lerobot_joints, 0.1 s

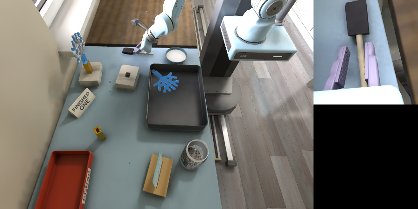R joints 83 47 14 110 61 -33 149, 188 -593 31, -7 -67 -74, -100 9 1, 26. Torso joints 485. Base. Camera 865 -498 614, -51 0 -86, -2 100 1
{"j1.pos": 83.0, "j2.pos": 46.5, "j3.pos": 13.6, "j4.pos": 110.2, "j5.pos": 60.7, "j6.pos": -33.0, "j7.pos": 148.6, "grip.pos": 36, "t1.pos": 485.1, "forward.pos": 0.0, "left.pos": 0.0, "turn_left.pos": 0.0}

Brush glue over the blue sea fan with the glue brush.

{"j1.pos": 83.3, "j2.pos": 48.2, "j3.pos": 14.1, "j4.pos": 109.5, "j5.pos": 59.2, "j6.pos": -33.6, "j7.pos": 149.6, "grip.pos": 25, "t1.pos": 485.1, "forward.pos": 0.0, "left.pos": 0.0, "turn_left.pos": 0.0}
